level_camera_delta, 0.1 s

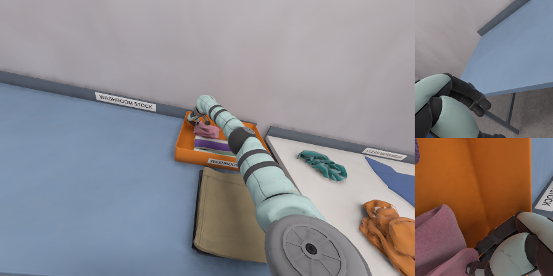R 16 404 717, 34 76 56, -94 32 14, 4, tips 13 28 105, 18 44 106, 4 45 106. L -534 233 -124, -12 98 13, 68 18 -71, 36, tips 13 -15 105, 17 -63 105, 3 -63 105. Base. Head -46 23. Camera 1246, 12 56 82, 98 -21 0

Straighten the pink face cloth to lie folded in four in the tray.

R501498500500500501496t500503499i500497499m500499500 L500500500500500500501t500500501i500500500m500500500 B500500500
